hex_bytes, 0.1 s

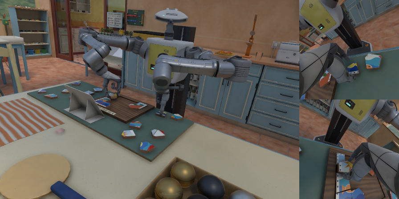R -176 392 1010, 2 100 1, 88 -2 47, 26, tips 14 21 134, 16 77 135, 7 48 68, -11 47 60. L 100 399 871, 0 100 2, -13 2 -99, 33, tips 13 -17 134, 16 -85 135, 7 -47 80, -11 -43 71. Base. Camera 444, 3 37 93, 100 -8 0

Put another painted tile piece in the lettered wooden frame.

7FA8068008478067F2E508008008008008008008008008008008008007FB7FC813800800800AE0800800800800800800800800800800800800800800800
